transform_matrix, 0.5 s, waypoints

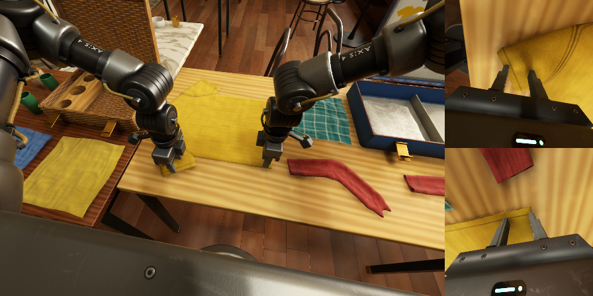R 473 -73 20, 0 0 -100, -100 2 0, 41. L 403 217 20, 0 0 -100, 100 -1 0, 40. Base. Head 10 55. Camera 121 13 553, 56 10 -82, 17 -98 0
right matrix: -0.018 -1.000 -0.001 0.473 -1.000 0.018 -0.002 -0.073 0.002 0.001 -1.000 0.020; gripper: 0.041
left matrix: 0.014 1.000 -0.005 0.403 1.000 -0.014 0.002 0.217 0.002 -0.005 -1.000 0.020; gripper: 0.040
base: 0.000 0.000 0.000
head: 0.174 0.961

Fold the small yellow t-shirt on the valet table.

right matrix: -0.018 -1.000 -0.002 0.473 -1.000 0.018 0.002 -0.073 -0.002 0.002 -1.000 0.014; gripper: 0.038
left matrix: 0.014 1.000 -0.005 0.403 1.000 -0.013 0.003 0.217 0.003 -0.005 -1.000 0.014
base: 0.000 0.000 -0.001
